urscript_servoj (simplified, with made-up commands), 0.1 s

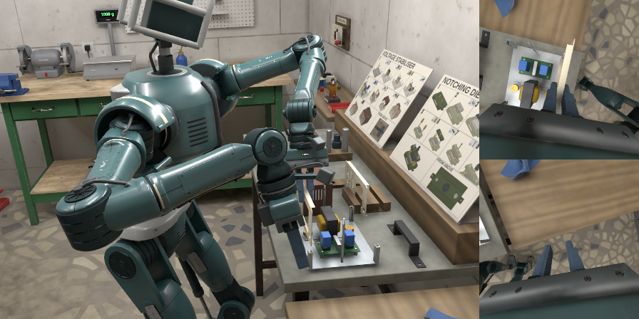R joints 79 74 -68 119 -105 92 22, 444 -354 1050, 33 -11 -94, 31 -93 21, 27. L joints 110 18 -109 111 -84 55 24, 393 -40 1004, 12 -28 -95, -92 -40 0, 10. Torso joints 420. Base. Camera 576 -1027 1524, -31 87 -38, 95 32 -4
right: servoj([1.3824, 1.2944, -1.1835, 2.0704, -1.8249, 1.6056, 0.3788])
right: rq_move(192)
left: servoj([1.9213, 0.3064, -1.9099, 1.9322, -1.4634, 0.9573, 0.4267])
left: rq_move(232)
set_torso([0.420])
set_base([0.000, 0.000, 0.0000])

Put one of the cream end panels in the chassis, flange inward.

left: servoj([1.9181, 0.3025, -1.9114, 1.9290, -1.4592, 0.9615, 0.4249])
left: rq_move(240)
